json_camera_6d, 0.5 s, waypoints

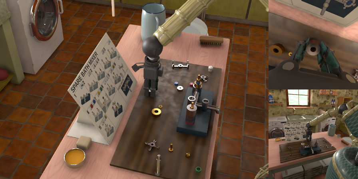R 76 0 1558, 0 76 65, 26 -63 73, 37. Base. Camera 1925, 0 -76 -65
{"arm": {"position": [0.076, 0.000, 1.558], "rotation": [-0.966, -0.165, 0.198, 0.258, -0.632, 0.731], "gripper": 0.037}, "base": [0.000, 0.000, 0.000]}

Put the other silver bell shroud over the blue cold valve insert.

{"arm": {"position": [0.164, -0.104, 1.451], "rotation": [-0.989, -0.096, 0.112, 0.147, -0.645, 0.750], "gripper": 0.000}, "base": [0.000, 0.000, 0.000]}
